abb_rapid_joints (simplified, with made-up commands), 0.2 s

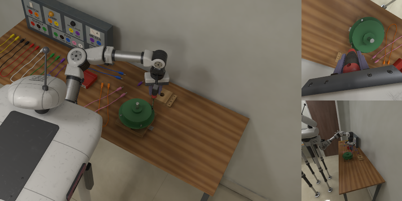R joints -17 114 81 94 65 96 -106, 653 -285 217, -1 0 -100, -44 90 0, 32. Torso joints 553. Base. Camera -461 -525 1569, 61 14 -78, 32 -94 8
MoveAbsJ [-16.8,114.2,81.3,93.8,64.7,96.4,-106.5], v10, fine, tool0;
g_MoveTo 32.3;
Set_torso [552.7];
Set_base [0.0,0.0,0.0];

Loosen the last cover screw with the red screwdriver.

MoveAbsJ [-16.8,114.3,81.6,94.2,65.2,95.9,-107.1], v10, fine, tool0;
g_MoveTo 0.1;
Set_base [-0.1,0.0,0.0];
